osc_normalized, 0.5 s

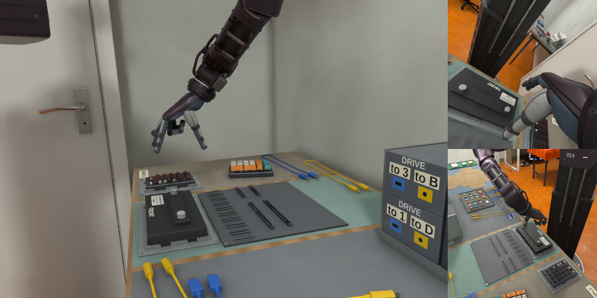R 335 -103 146, 0 0 -100, -70 71 0, 81, tips 12 -11 103, 20 89 104, 5 90 105, -8 34 55, -18 33 50. Base. Camera -119 -626 290, 73 64 -22, 65 -76 -5

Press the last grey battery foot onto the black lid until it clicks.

done
